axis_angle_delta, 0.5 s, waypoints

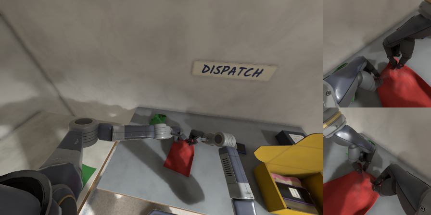R 524 -88 47, -9 30 -95, 93 37 3, 0, tips 15 37 125, 16 52 126, 6 45 62, -10 43 56, -22 42 51. L 532 -15 47, -3 -24 -97, -96 27 -3, 0, tips 16 -33 125, 17 -49 125, 7 -45 63, -10 -42 56, -22 -42 51. Base. Head 10 42. Camera 116 15 684, 73 13 -67, 17 -98 0

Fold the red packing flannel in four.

right position: -0.5 -0.1 0.9; rotation: 0.11 -0.85 0.51 0.8; thumb: 0.1 1.4 -0.5; index: 0.2 -1.3 -0.5; middle: 0.0 0.0 0.0; ring: -0.1 0.0 -0.1; little: 0.1 -0.1 0.1
left position: -0.4 0.1 0.8; rotation: -0.36 -0.93 0.06 0.9; thumb: 0.0 -1.1 -0.3; index: 0.2 0.9 -0.4; middle: 0.0 0.1 0.1; ring: 0.0 0.0 0.0; little: 0.0 0.0 0.0
base: 0.0 0.0 0.0
